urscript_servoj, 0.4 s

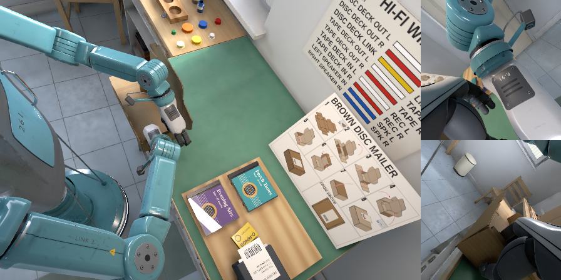R joints 48 36 -75 96 73 -41 -47, 416 -60 807, 17 8 -98, -1 100 8, 5, tips 14 38 123, 21 57 124, 4 58 124. L joints 47 2 -53 78 49 -64 -30, 473 -92 878, 10 -3 -99, -19 98 -5, 55, tips 15 -12 124, 21 -82 125, 4 -82 125. Torso joints 349. Base. Camera 289 -439 1660, 32 32 -89, 87 -47 14
servoj([0.8427, 0.6329, -1.3122, 1.6682, 1.2671, -0.7093, -0.8159]) # right
rq_move(243) # right
set_thumb([0.014, 0.038, 0.123]) # right
set_index([0.021, 0.057, 0.124]) # right
set_middle([0.004, 0.058, 0.124]) # right
servoj([0.8178, 0.0410, -0.9294, 1.3623, 0.8465, -1.1226, -0.5209]) # left
rq_move(109) # left
set_thumb([0.015, -0.012, 0.124]) # left
set_index([0.021, -0.082, 0.125]) # left
set_middle([0.004, -0.082, 0.125]) # left
set_torso([0.349])
set_base([0.000, 0.000, 0.0000])

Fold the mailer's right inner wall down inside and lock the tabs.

servoj([0.8390, 0.6298, -1.3156, 1.6583, 1.2689, -0.7071, -0.8237]) # right
rq_move(255) # right
set_thumb([0.016, 0.047, 0.121]) # right
set_index([0.020, 0.050, 0.123]) # right
set_middle([0.004, 0.055, 0.123]) # right
servoj([0.8187, 0.0328, -0.9320, 1.3461, 0.8449, -1.1161, -0.5258]) # left
rq_move(108) # left
set_thumb([0.015, -0.011, 0.124]) # left
set_index([0.021, -0.083, 0.125]) # left
set_base([0.000, 0.000, 0.0001])
